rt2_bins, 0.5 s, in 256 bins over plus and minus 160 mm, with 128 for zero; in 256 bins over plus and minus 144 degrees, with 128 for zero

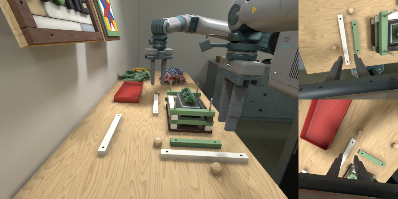R 622 -184 906, 0 0 -100, -94 -33 0, 40. L 442 242 916, 0 0 -100, -1 -100 0, 40. Base. Camera 644 653 1127, 2 -94 -35, -100 -3 3

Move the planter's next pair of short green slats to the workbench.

0 98 157 162 128 128 162 175 173 68 154 128 128 128 175 128 128 128
